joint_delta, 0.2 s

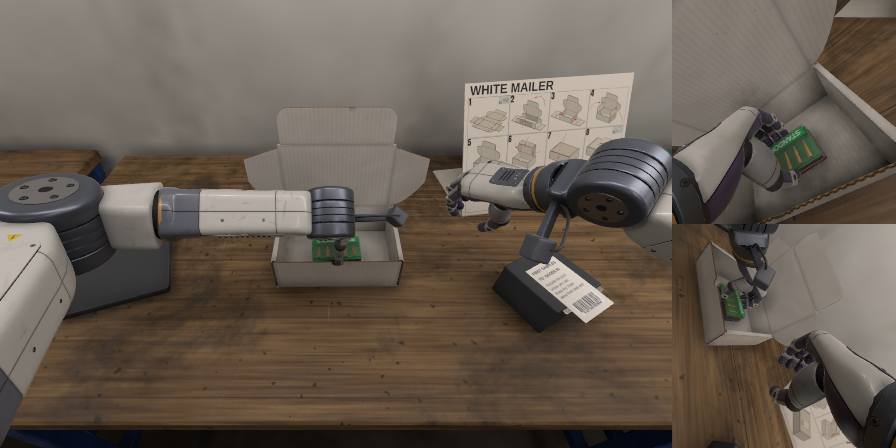R joints 50 64 -42 126 61 -63 3, 526 -226 171, 34 -10 -93, 67 72 17, 36, tips 15 21 124, 21 72 125, 4 72 125, -13 73 122, -27 74 109. L joints 82 19 -97 99 41 -78 89, 575 -6 44, 3 0 -100, -100 -1 -3, 51, tips 14 -11 124, 21 -77 125, 4 -76 125, -12 -76 121, -28 -73 109. Torso joints 614. Base. Head 0 45. Camera 131 0 548, 71 0 -71, 0 -100 0

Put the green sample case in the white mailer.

R500500500500500500500499t500500500i500500500m500500500l500500500 L499500499500498500500502t500502500i500498500m500498500r500498500l500498500 B500500500
